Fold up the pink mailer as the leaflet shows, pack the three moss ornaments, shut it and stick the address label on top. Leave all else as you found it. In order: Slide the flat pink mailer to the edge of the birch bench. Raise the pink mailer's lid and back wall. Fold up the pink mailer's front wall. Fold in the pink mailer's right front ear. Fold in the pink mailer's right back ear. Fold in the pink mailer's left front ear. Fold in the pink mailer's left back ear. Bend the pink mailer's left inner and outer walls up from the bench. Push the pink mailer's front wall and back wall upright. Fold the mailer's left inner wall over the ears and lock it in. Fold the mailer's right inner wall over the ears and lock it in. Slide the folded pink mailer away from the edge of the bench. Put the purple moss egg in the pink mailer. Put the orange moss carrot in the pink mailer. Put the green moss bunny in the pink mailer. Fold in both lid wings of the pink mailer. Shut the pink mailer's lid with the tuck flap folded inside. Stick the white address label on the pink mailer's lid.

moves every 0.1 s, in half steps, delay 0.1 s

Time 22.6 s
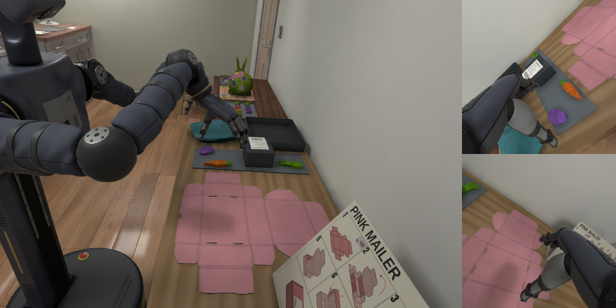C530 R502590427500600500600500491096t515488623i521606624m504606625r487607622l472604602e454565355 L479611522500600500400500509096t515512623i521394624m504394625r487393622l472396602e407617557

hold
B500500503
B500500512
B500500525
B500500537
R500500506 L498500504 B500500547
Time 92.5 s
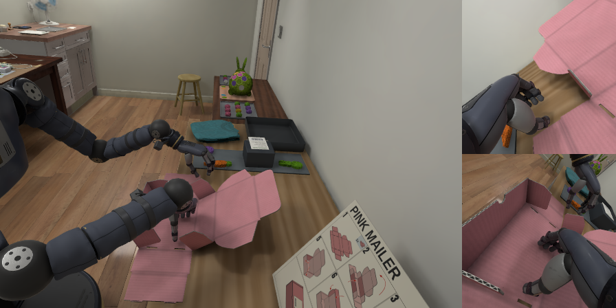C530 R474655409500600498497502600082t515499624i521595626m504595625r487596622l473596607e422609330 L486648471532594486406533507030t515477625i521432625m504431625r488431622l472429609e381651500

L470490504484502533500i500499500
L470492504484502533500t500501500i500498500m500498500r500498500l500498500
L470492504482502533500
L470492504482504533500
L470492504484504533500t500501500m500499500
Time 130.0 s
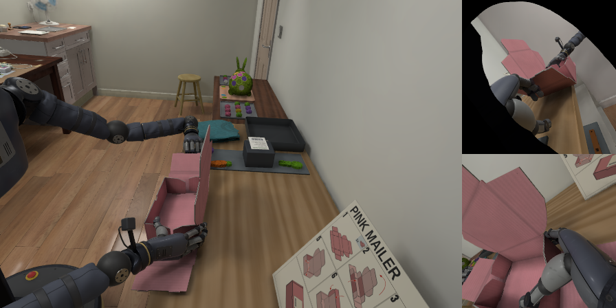C530 R478645401508521598600504491096t515479619i521614620m504614621r488615617l472611598e394628300 L473651490513574434486568572047t515484625i524422625m507422626r490460566l478461560e397632507

Rt490504500 L498462446492500499500
L498462446492500499500t500505500i500495500m500495500
Rt491505500 L498462446492500499500
Ri501500500 L500466446490500499500t500505500i500495500m500495500
L500478446488502497500m500495500
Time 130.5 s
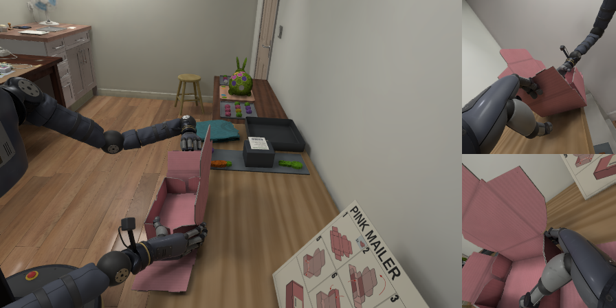C530 R477645401508521598600504491096t515481619i521612620m504614621r488615617l472611598e394628300 L472640475514569429487573567059t515490625i524416625m507416626r490460566l478461560e395640501

Ri501501500 L498492446486502497500t500506500i500495500m500493500
Rt496502500i500502499m500499500r500495503l500496503 L498500446486502499500i500494500m500496500
Rt498505502i499500500m500498501 L498504444490504499500i500494500
Rt499508503i499498501m500497501l500497502 L498508440i500495500
Rt498509503i499496502m500497501 L498510440504506500500i500499500m500501500
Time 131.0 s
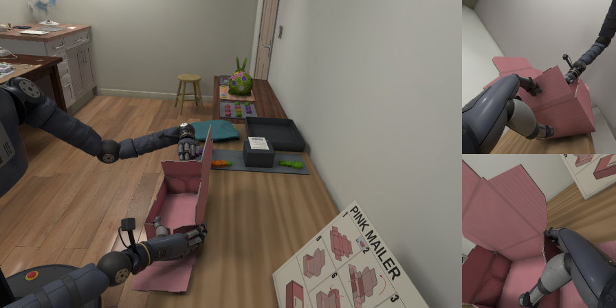C530 R478646401508521598600504491096t518482619i521614619m504613622r488611620l472607600e394628300 L471638459513560421490580560070t515496625i523411626m507410626r490460566l478461560e394646492

Rt497507502i500497501 L499512448518512501500t500491500i500504500m500505499r500500499l500500499
Rt496504501r500498501l499500500 L505512460528516502500t501482499i500510500m500509499r500500497l501500497
Rt495500500i500499500 L506512476534514502500t502472497i499515499m500513498
Rt495498499i500501500 L505512486536512502500i500512499m500512499r500500497
Rt495497499m500501500l500501499 L503512490536512502500t501484497i500512499m499511499r500500497l501499497
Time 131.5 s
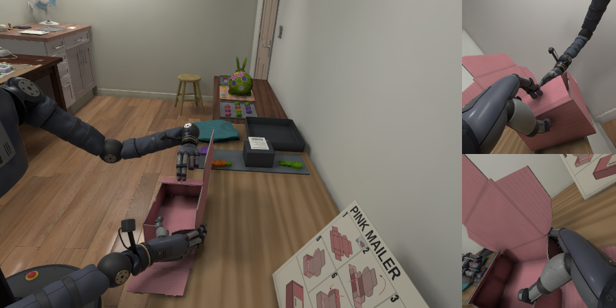C530 R478646401508521598600503491096t520487621i520612619m504611622r488609621l472604602e394628300 L472642449504576435496565576045t516480624i523420625m507420624r490460563l479461557e398643489

Rt495497499 L503510490530508502500t500492498m500508500
Ri501500500 L502506494518504501500t499499500i500504500m500505501r500500497
Rt495498499 Lt499501500i500501500m500503500r500500497l500500498
Lt498501500i500498500m500501500r500499498
Rt496498499m500502499r500506496l500508494 Lt499502500l500499499
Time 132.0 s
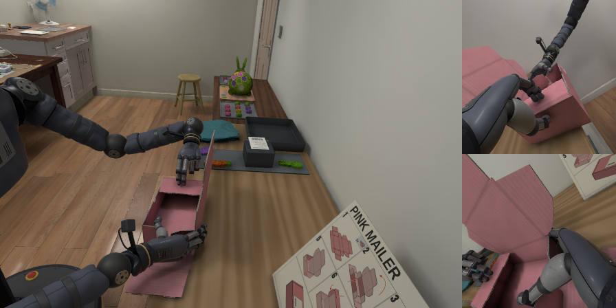C530 R478646400508521597600503491096t520483620i520614619m504611622r488608621l472604603e393629300 L472643448500587450500550587036t517477624i523428625m506425625r490460559l479460554e402638490

Lt499503500l500499500
Rt496501500m500500501r500499501l500502499 L498506498504500500500m500500501r500499501l500500501
Rt496503501i500499501m500498501l499499501 L496510494514500499500t499504501i500497501m500497501r500500502
Ri500498501r500495503 L495512490522500499500t500504501i500496501r500501504l500500503
L493514489524500502500t500505501i500496501m500496501r500500504l500501503
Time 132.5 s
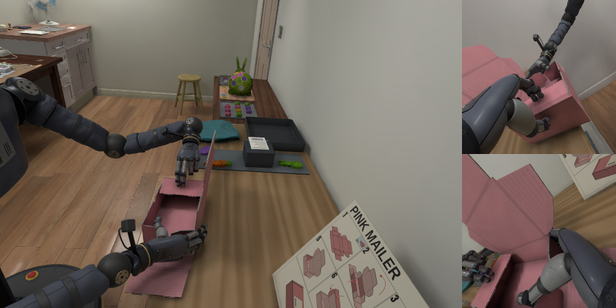C530 R478646400508521598600503491096t520483620i520615619m504612623r488609621l472606601e393629300 L471644447501590456500544590043t515482624i523425625m506424625r490459560l479460554e402638490

Rt495500500 L495514492524498502500t500501500i501500500m500501501r499500504
Ri501500500 L496512494522498501500t500499500l500500502
Rt495499500 L496510496520500501500t500495499i500503499m500501500r500501503l501500503
Rm500501500 L498510498518500499500t500491499i499504499m500503499r500501500l501500501
L500510502518500499500r500500499
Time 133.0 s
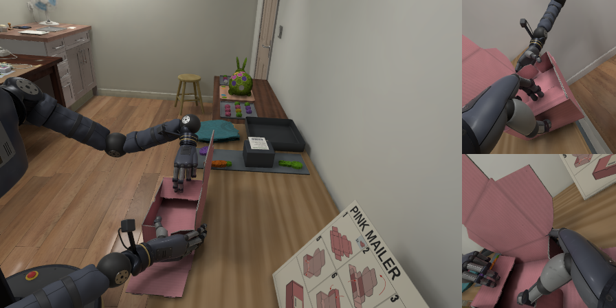C530 R478646401508521598600503491096t520482620i520614619m504611623r488608621l472606601e393629300 L470646446500597475500525597046t515484624i524424625m506422625r490460565l479460559e403637490

Rl500499501 L502510502516500501500r500500498l500500498
L502508502512500501500i500503500m500504500r500499498
L502508504510500501500i500504500
L502506504510500501500t500495500
L502506506508500501500t500495500i500504500m500504499
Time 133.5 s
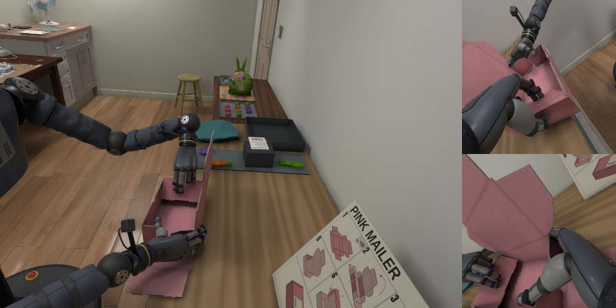C530 R478646401508521598600503491096t520482620i520614619m504612623r488608621l472605602e393629300 L470648447500599488500512599038t515478624i523427625m506424625r490459563l479460557e404635491

L501504508506502500500m500504499
L501504512508504501500t500495499i500505499m500505499e503488512
L501502514508506501500i500505499e505482518
Rt496499499m500502499r500506496l500507495 Lt500496499e501488516
Lm500503500
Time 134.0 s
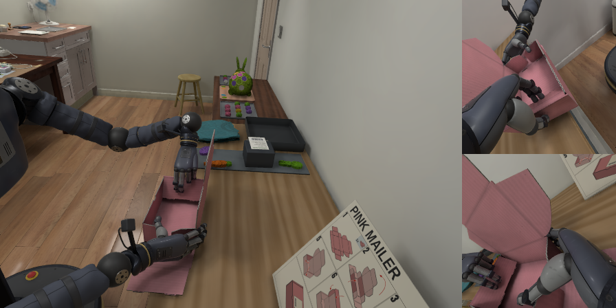C530 R478646401508521598600503491096t520482620i521614619m504612623r488608621l472605602e393629300 L470649450499600494503506600032t515475624i524429625m506427625r490459563l479460557e405632493

Lt500496500i499504500
Lt500495499i499505499m500503499r500500499
Rr500501500 L500502500t500493499i499505499m500504499l500500499
Lt500492498i500506499m500505499
Rt495499499m500500499 Lt500491498i500506499r500500499
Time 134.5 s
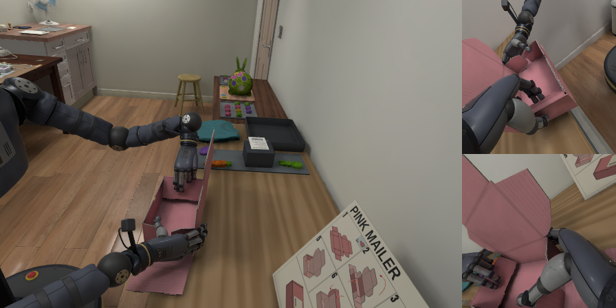C530 R478646401508521598600503491096t520481619i521614619m504614622r488614617l472612597e394629300 L470649450499600494503506600029t515474624i523431625m506430624r490459562l478460556e405632494

Rt494499499 L500500500t500490498i500506499m500504499r500500499
Rt493499499 Lt500488498i499506499m500504499l501499499
L500498498t500487497i499506499m500505499r500500499
Rt493500499 L500498498498500500500t501487497i499507499m500505499r500499498
Rt493500500 L500496498t501486496i499508498m500506498l500500499
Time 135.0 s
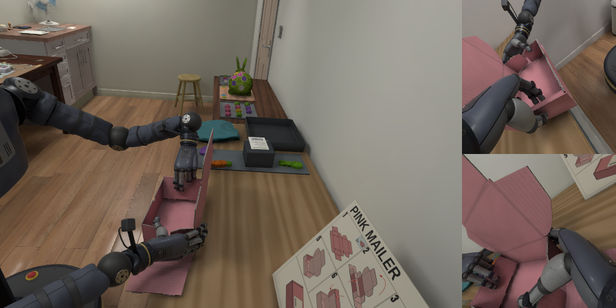C530 R478646401508521598600503491096t518480618i521614619m504614621r488615617l472612597e394629300 L470649450499600494503506600021t514470623i523434625m506433624r490459561l479460555e405632494

Rt493500500 Lt502486496i499509498m499507498
Rt493501500 L502498500498500500500t502485495i499509497l500500499
Lt502485496i499508498m500506499r500500499
Rt493502500 Lt502486496i499508498m500506499
Rt499501500 Lt501488496i499509497m500507498l500500499
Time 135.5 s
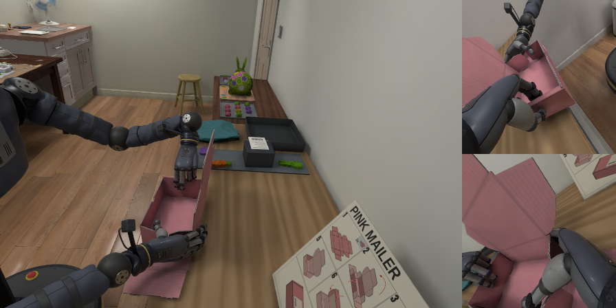C530 R478647401508521597600503491096t511480618i521614619m504614621r488615617l472612597e393629300 L471648450499600493503507600009t515462622i523439624m506438624r490458559l478459554e405632494

Rt503500501i500500501 L498498500t502486495i499511497m499508497r500499499
Rt504500501 Lt502484494i499511496m500509496
Rt504500500i500499501 Lt502483494i499511497r500499499l500499499
Lt502482493i498510496m500508497
L500498498498502500500t502481492i498511496m499509497r499500499
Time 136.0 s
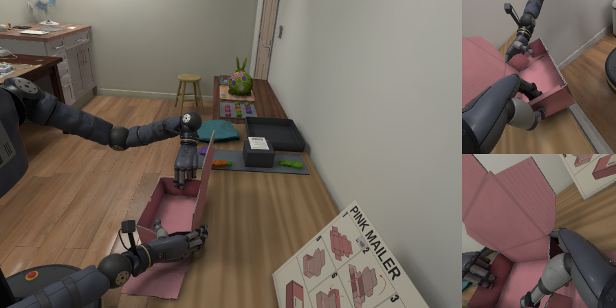C530 R478647401508521597600503491096t514481619i521614620m504614621r488615617l472612597e393629300 L470648450499600493503507600005t515461622i523442624m506441623r490457558l478459553e405632494

L502496496496504500500t502479491i498513495m499510496
Ri501499500 L504496494494504500500t503478491m499510496r500500499l501500499
Lt503477490i498514495m500511495r500499499
Lt503476489m499512494r500499498l500500499
hold
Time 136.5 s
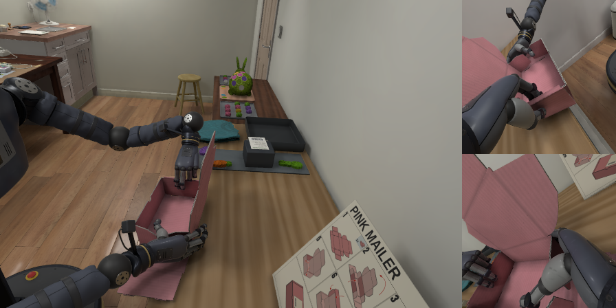C530 R478647401508521597600503491096t515481618i521613620m504614621r488615617l472612597e393629300 L471648449499599490505510599004t515460622i524443625m506441624r490457557l479459552e406631493

hold
hold
R508490499503500514500i500501500 L500506500508502499500i497515493
R515480491504500528500 L498512498514502499500t503479491i497513494m501511495
R512480467502500524500 L500510498510502501500t502481492i498512495m501509496
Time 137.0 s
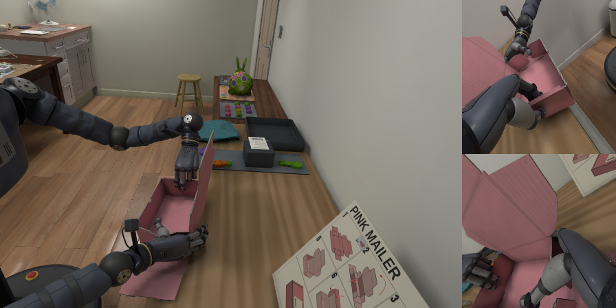C530 R479645401507520598599510491096t515481618i522613620m504614621r488615617l472612597e395627300 L471649449500600494506506600004t514461623i524443625m505442624r490457556l478459551e406631493

R502488440501500514500i499500500 Lt502483493i498511496m500507497
R495494418500500506500e507380460 Lt502484494i498510496
R492496405t500500501i500497501m500499501r500498501l500498501
R489500419494494494500t500501500i500497501m500500501l500497502 Lt502484494i498509496m500506497
R490502441487488485500t500500501m500499501l500499501 Li499509497
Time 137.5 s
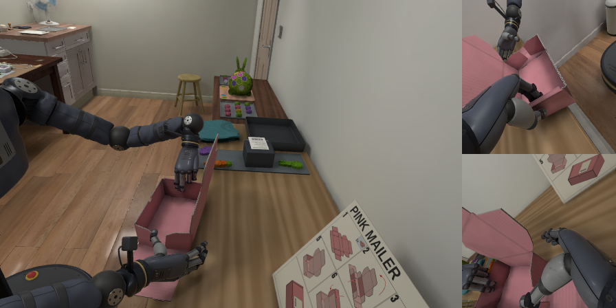C530 R479643381505520598598519491096t515480619i521612620m504613621r488614618l472611598e398599290 L471650449499600496507504600005t514462623i523443624m506442624r490457556l478459551e406631493

R490504463481484481500t500502501i499500500r500497502l500497502 Lt502485495m500506498
R493504478482482477500t500507503i500498501m500498500r500495503l500496503
R493502487482480475500t500505503i500497502m500495503
R495502492480482477500r500495502l500496503
R495502492480482477500t500502501i500497502r500496501l500496502 Lt501485494
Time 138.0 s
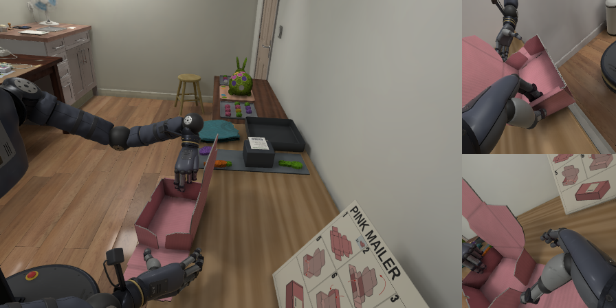C530 R477644373495536593600498506096t515486622i521609622m504610623r488608621l472606601e398589289 L471649449499600496507504600005t514462623i523443625m506442624r490457556l478459551e406631493

R495500492482482475500t501505502i500496502m500495501r500495500l500496502
R493502491482482477500t500505502i500496502m500494501r500495500
R495500492482482477500i500496502r500495500l500498501
R495502492482482477500t500503501i500497501m500494500r500496500l500497502
R493502491482482477500t500506501i500495501m500495500r500495500l500496502
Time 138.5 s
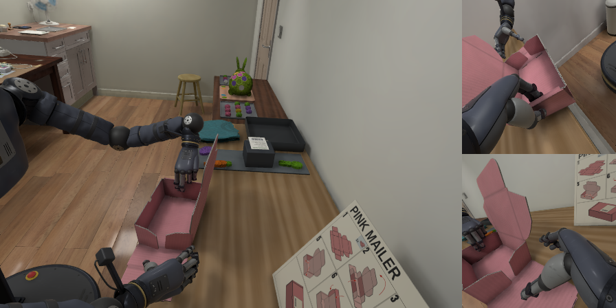C530 R475645370490554584594478525096t515491624i521604625m504603625r488601621l472601604e398586289 L471649449499600496507504600005t514462623i523443625m506442625r490457556l478459551e406631493

R494500494482482475500i500494500m500495500l500497502
R494502494482482475500t500505500i500495500m500495500r500495500l500497502
R494502496482482477500t500503500i500496500m500495500
R496502496482484477500t500503500i500495500m500495500r500495500l500498501
R496502498482482477500t500504500i500495500m500495500l500498501
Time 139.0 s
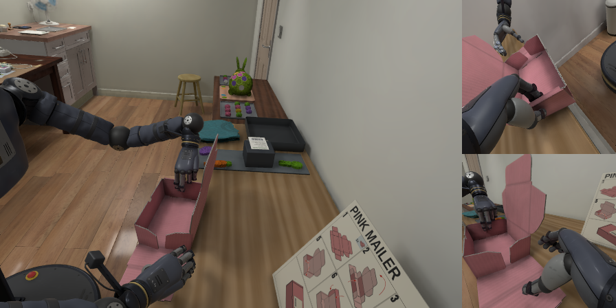C530 R473646367492570571581463546083t515498625i521596625m504595625r488594621l472597606e399584290 L471649449499600496507504600005t514462623i523443625m506442625r490457556l478459551e406631493

R496504500482482477500i500495500m500495500r500495500
R498504502480482477500t500503500i500495500m500495500l501496501
R500504502480482475500t500503500i500495500m500495500r500495500l501496502
R502504504482482475500t500503500i500495500m500495500r500496500
R501506508482482477500t500506500i500495500m500495500r500495500l500493501
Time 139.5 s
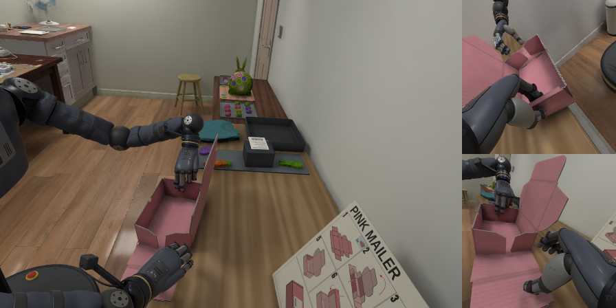C530 R473648367499583556562456566070t515502625i521588625m504587625r488588621l473592608e400582291 L471649449499600496507504600005t514462623i523443625m506442625r490457556l478459551e406631493

R503506510482482477500t500508500i500495500m500496500r500496500l500493501
R503506510482482477500t500504500i500497500m500499500r500494500l500492501
R505506510482484477500t500499500m500499500r500498500l500498500
R503510512482484477500t500503500i500497500m500496500r500497500l500498500
R501518508487488483500
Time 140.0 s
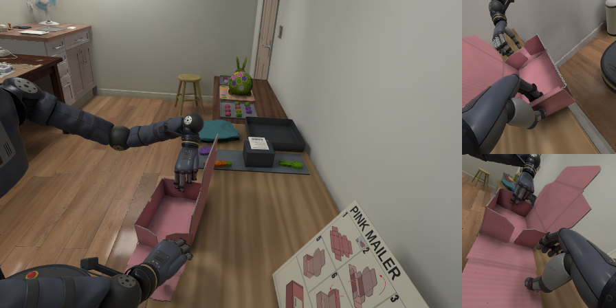C530 R475650369510590542539458582060t515508625i521583625m504583625r488581621l473583609e403580293 L471649449499600496507504600005t514462623i523443625m506442625r490457556l478459551e406631493

R502526504495494492500t500503500
R500530500t500504500
R500530500t500505500i500497500m500499500
R498528500t500512498i500492499m500497499
Rt499499500i501500500m499500500
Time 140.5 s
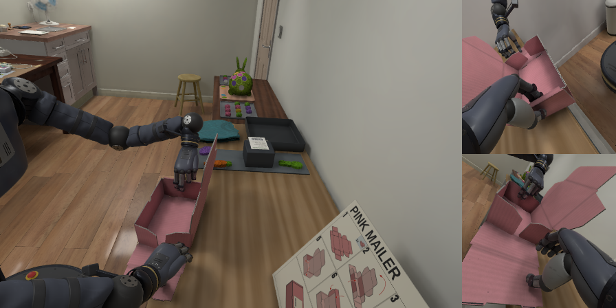C530 R475655369515591538533459585048t515516624i520579625m504579625r488580621l473583609e404583295 L470649449500600497507503600005t514462623i523444625m506442624r490457556l478459551e406630493

Rm500501500 L504504498500500500500
Rt500490502
Rt499489502
Rt499487502 L500506496504500500500
Rt499486501 L500512496508502499500
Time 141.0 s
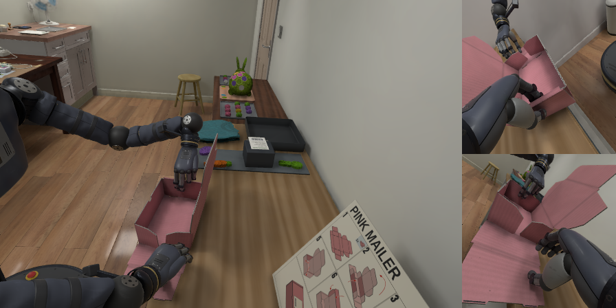C530 R475656369515591538533460585044t515521623i521580625m504579625r488580621l473583609e404583295 L471649449500600497506503600005t514462623i523444625m506442624r490457556l478459551e406631493

Rt499485501 L500518496510502499500t502483494
Rt499485501 L498524498512502501500
Rt500484501 L498530498512502501500
Rt500483501 L498530498510502501500
R500520498t500482501 L500528498508502503500
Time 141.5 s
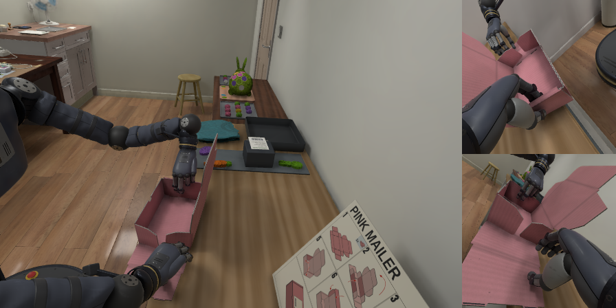C530 R475655370515591538533459585046t515519624i521580625m504579625r488580621l473583609e405583295 L470651449502600506508494599005t513463624i523444624m506443624r490457555l478459551e407630492

Rt500481500 L500526498t504481493i499507498m500505498
Rt500480500
R500522496500500502500t500480500
Rt501479500
Rt501478500 Lt504482493i498506497m500504498
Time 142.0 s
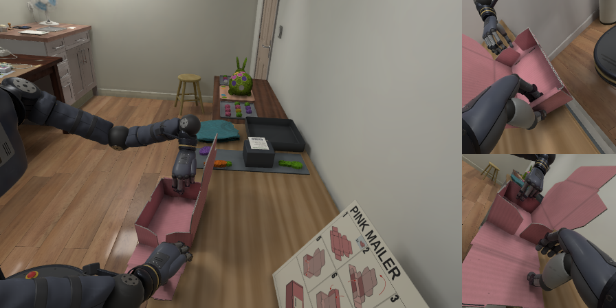C530 R475655370515591538532459585046t515518624i521580625m504579625r488580621l473583609e405583295 L470652449503600508509492599005t513463624i524445625m506444623r490456555l478459551e407630492

Rt501477499 L500526500t503487495i499503498m500502499
L500528500t503489497i499502499m500501500
Rt501476499 L500530500t503491497i500501499m500499500
R498522496 L500530502t502492498i500501500
Rt501476499 L500530502t502492498m500499500
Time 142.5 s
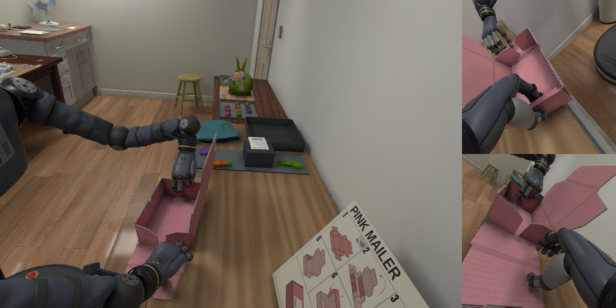C530 R475655370515591538532459585048t515517624i521580625m504579625r488580621l473583609e405583295 L470652449503600508509491599007t514465624i523444624m506443623r490457554l478459551e407631492

Lt502493498i500500501m500499501
Lr500500503
Lt502493498m500499501
Rt502479498 Lt501493498r500501504l501500501
Rt502480498 Lt501494499r500501502
Rt502481498 L500528504493498508500t500498500r500500502
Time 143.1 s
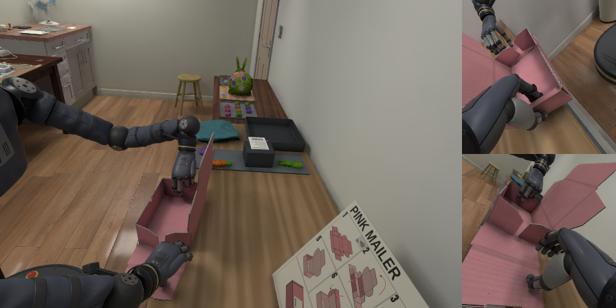C530 R475655370515591538533460585051t515514624i521580625m504579625r488580621l473583609e405583295 L470652449504600508509491599008t514466624i523444625m506442624r490457553l478459551e407631492

L500526506487498507500t500501500i500499500r500499500l500500499
Rt501482499 L501526508485498507500t500501499i500498500m500498500
Rt501483499 L501526508485498509500t500501499i500496500m500496500
Rt501485499 L501526510487498509500t500502499i500495500m500495500r500500501
Rt501486499 L501526512487498507500t501504499i500491500m500493500r500502504l501501503
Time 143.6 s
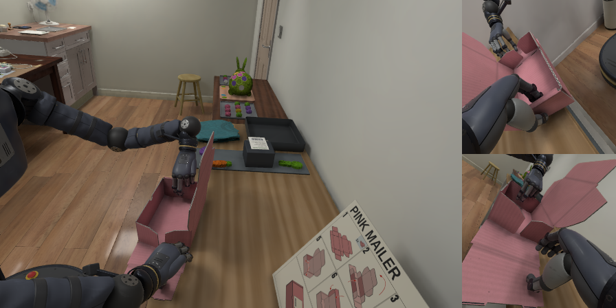C530 R475655370515591538533460585050t516514622i521580625m504579625r488580621l473583609e405583295 L470653448502600498509502600015t514471625i523442625m506440624r490457553l477459551e405632493

Rt501485500 L501526512489498507500m500495501r500503509
Rt501487500 L501528512491498507500t501503500i500494501m500496501r500503510l501502506
Rt501486501 Lt501501501r500502516l500500504
L501534508t500500501r499501515l501501503
Rt502487501 Lt500499500m500499500r499500514l501500502
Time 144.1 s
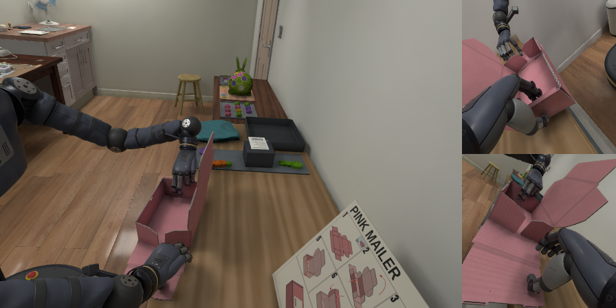C530 R475655370515591538532460585050t515514621i521580625m504579625r488580621l473583609e405583295 L470652448503599490509510599028t515476624i523433626m506433625r490459558l478460556e404633493

Rt502488500 Lt500501500i501499500m500498500r499499514
L502524504t500501500r500499512l500500502
L502504500505500510500i500498499m500498500r500498513
L502486498507500509500t500501500i500498500m500498500
Rt501489501 L502466496t500502500i500498500m500498500r500498508l501500501e516472505
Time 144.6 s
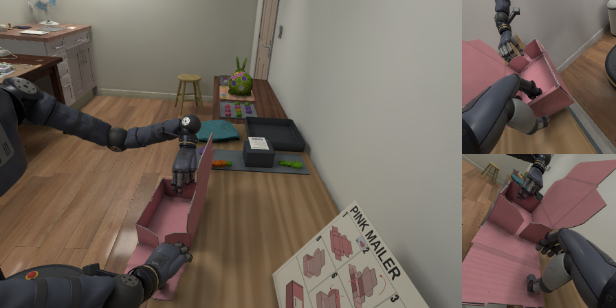C530 R475656370515592537533460586051t516513621i521580625m504579625r488580621l473583609e405583295 L470650449502599490509510599030t515476624i524431626m506431625r490461569l478461559e404633494

Rt500490501 L505442492506500504500t500504500i500496500m500496500r500499500e524456508
L507428486506502502500t500502500i500498500m500498500r500500494e528444508
Rt500490501 L515442461510504501500t500508500i500491500m500492500r500501493e535446484
Rt500491501 L524468433514506499500i500493500e539454455
L520488445512504499500
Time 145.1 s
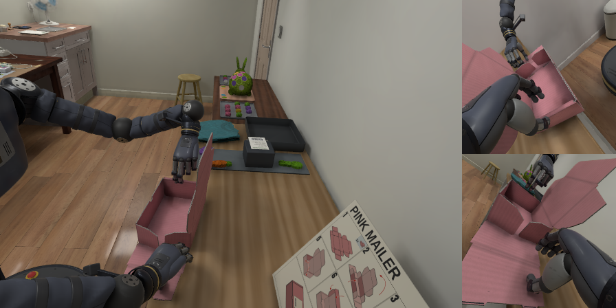C530 R475656370515592537533460586051t516514621i521580625m504579625r488580621l473583609e405583295 L471636445500600497510503599038t515480624i524427626m506426625r490459571l479461560e411621493

Rt499491501 L510498477r500500498
Rt498491502 Lr500500498
R498516502 Lr500500498
Rt499492501 Lr500500498
Rt499493501
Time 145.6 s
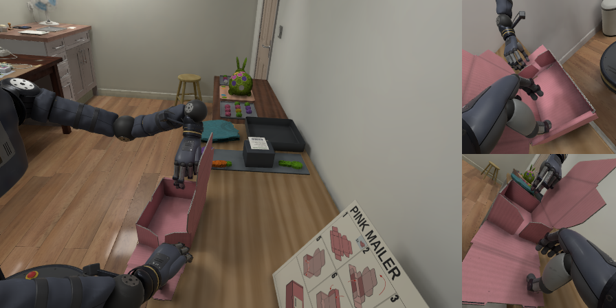C530 R475656370514592537533460586050t516514621i521580625m504579625r488580621l473583609e405583295 L474634438500600502512498599050t515485624i524421625m506421625r490460568l479461560e415618488

Rt499493501
Rt498494501 L504504500
hold
Rt498495501
Rt498496502 L504502498
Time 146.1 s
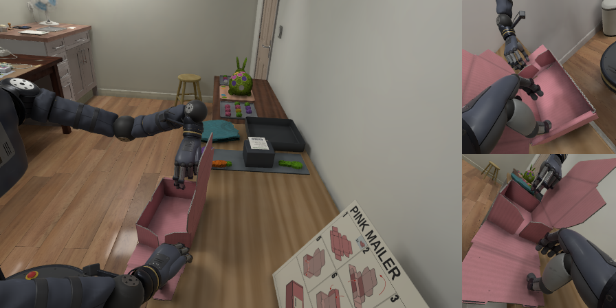C530 R475656370514592537533460586049t516515621i521580625m504579625r488580621l473583609e405583295 L474634438500600502512498599050t515485624i524421625m506421625r490460566l479461560e415618488

Rt498497502
Rt498497502 L503516492t500507500i500493500m500493500
Rt498497501 L500548474
Rt498497501 L496578464
Rt498496502 L498592474
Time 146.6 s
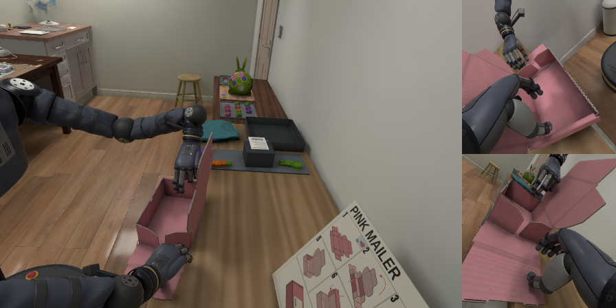C530 R475656369514592537533460586047t516518622i521580625m504579625r488580621l473583609e405583295 L474639435500600502512498599059t515490625i524416626m507416625r490460566l479461560e414620487

Rt497495502 L501588490
Rt497493502 L502568500
Rt497492502 L502546500
Rt497491502 L502536500
R498510502504498500500t499494502i500499500m500499500r500499500l500498500 L504532500
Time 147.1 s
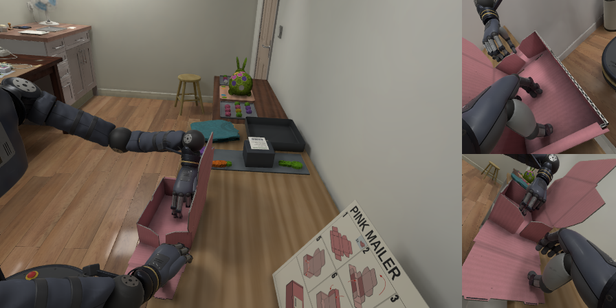C530 R475656370514592537533460586045t515520622i521580625m504579625r488580621l473583609e405583295 L473658432500600502512498599063t514492624i524415625m507415625r490460566l479461560e410628485

R496498506506496500500t499493502 L504532502i500498500
R487488511510494499500t502496501r499496500l500496500 Lm499498501
R471488520516488495500t502504500i500497500 L502532502m499497501
R460494527522482493500t502513499i499495500m500498500r500495500l500496500 L502532502i499497501
R458498531524480496500t501501500i500498500m500499500r500499500l500499500 Lm499496501
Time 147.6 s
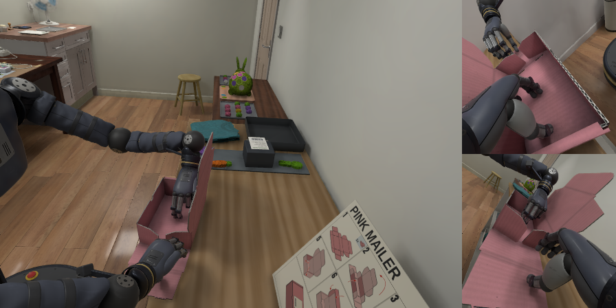C530 R470653373514588545527453584048t514515624i521578625m504579625r487577621l473579609e402585293 L473658432501600500512500599063t515493624i524415625m507415625r490460566l479461560e410629485

R468500532520484495500t500502500i500495500m500495500r500496500l500496500
R487502537510490499500 Li499496500m499496501
R503504538m500495500
R511504539t500505500i500497500m500499500 Li499495500m500496501
R511504539t500500501i499500500m500499500 L502532502
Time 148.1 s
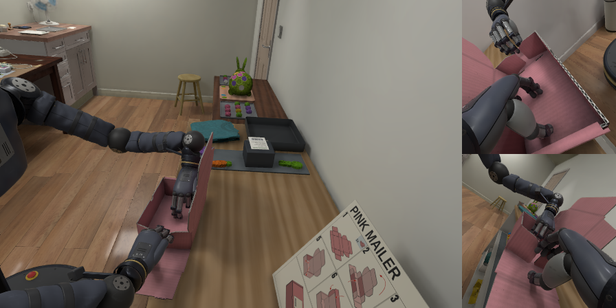C530 R462652383511581558515441580037t515521624i521572625m504573625r487572621l473575609e402592293 L473658432501600500512500599063t515493624i524415625m506415625r490460566l479461560e410629485

R509504539t500504500i500498500m500499500 Li498495501m500496502
R509504523t500498500i500501500r500501500 Li498494501
R503504488
R501502460t500498500 Lt500501500i498494500m500495501
R499502448
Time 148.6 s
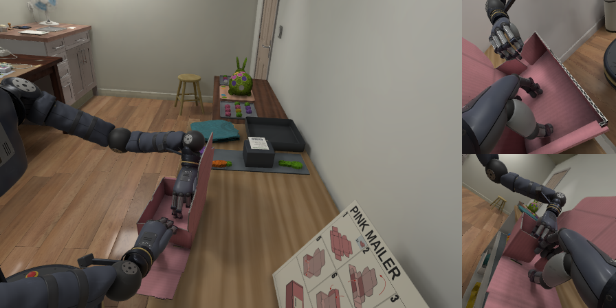C530 R463652389510581557515442580034t515523624i521571625m504572625r487572621l473574609e405592296 L473658432501600499512501599063t515492624i524415626m506414625r490460566l479461560e410629485

R498498444 Li498494499
R496484436500500500500 Li498493499
R498478440
R500490468
L502532502m500495502
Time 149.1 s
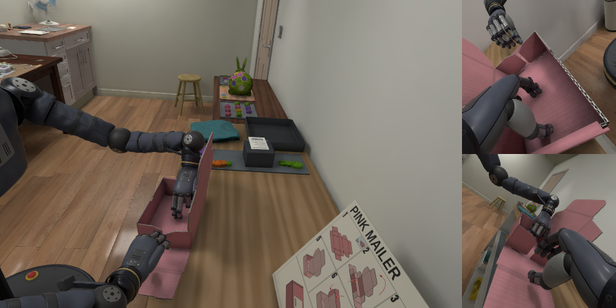C530 R461648373511581558515441579035t515522624i521572625m504572625r487573621l473574609e397589288 L473658432501600500512500599065t515493624i523412625m506414625r490460566l479461560e410629485

hold
Li500497500
Lt499501500i500498500m500494502
Li501499500
R508504501
R510506499
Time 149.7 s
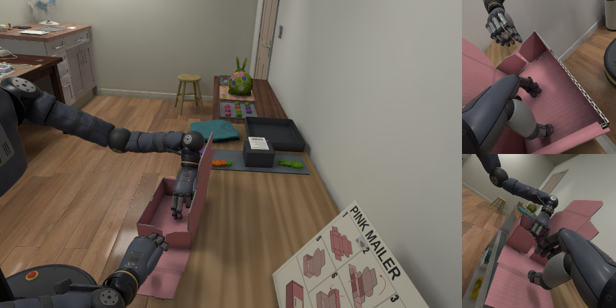C530 R461648372511581558515441580035t515522624i521572625m504572625r487573621l473574609e396589288 L473658432501600500512500599065t516493624i523411625m507414625r490460566l479461560e410629485

Li501500501
hold
Lt498501501i501501501
Lm499493502
Ri500501500 Li501502500
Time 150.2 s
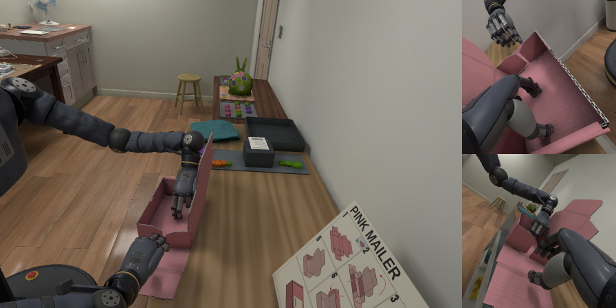C530 R462648372511581558515441580035t515522624i521572625m504572625r487573621l473574609e397589288 L473658432501600500512500599065t516493625i523412626m507414625r490460566l479461560e410629485

Rt500495501i500507502m500503501r500497499 Lt498501500
Rt500484502i501517502m500513502r501484491l501491498
Rt500473500i502528500m501525502r502471473l505472486 Li502502500m498492502
Rt500472498i502527497m502524501r502471455l506465467 Li502503500
Ri502517497m502521499r502484455l504475455 Lt497501499
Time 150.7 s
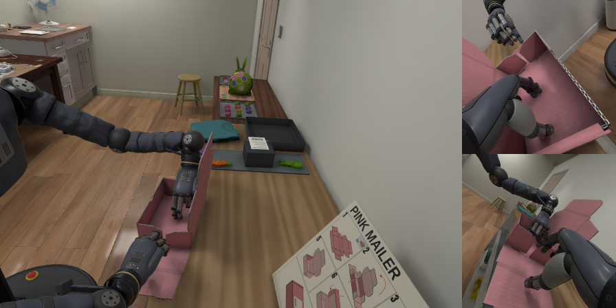C530 R462648372511581558515441580074t515503626i522594627m505589627r488550604l476555602e397589288 L473658431501600500512500599065t516493625i524412625m507415625r490460566l479461560e410629485

Rt500490498i501507498m501513498r501495475l501492466 Lm498491502
Rl500499485
Rr500500498l501500498 Li500503500
R500502496498504502500t500506501i500496501m500496499r500501496l501500497 Lm498490502
R489500485492516505500i500495501m500495500 Lt498500500
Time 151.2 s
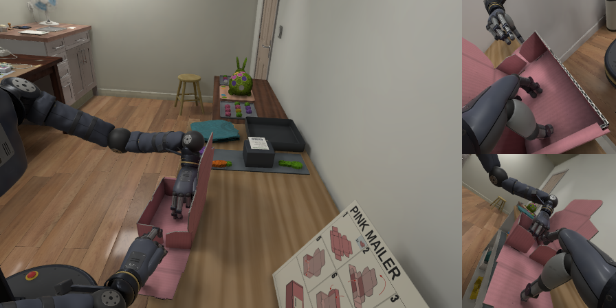C530 R462648372511581557515442580096t515488623i524606624m506606626r490539569l479538563e397589288 L473658431501600499512501599065t515493624i524413625m506415625r490460566l479461560e410629485

R478496476487526507500t500508501i500490501m500490500l500501497
R476496472485530507500t500506500i500490500m500489500 Li500503500
R478500468484532507500t500511500i500491500m500488500 Lm499489502
R480504467484532507500t500512500i500489500m500488500 Li500504500
R484510469490528505500t500513500i500488500m500488500 Lt498499500
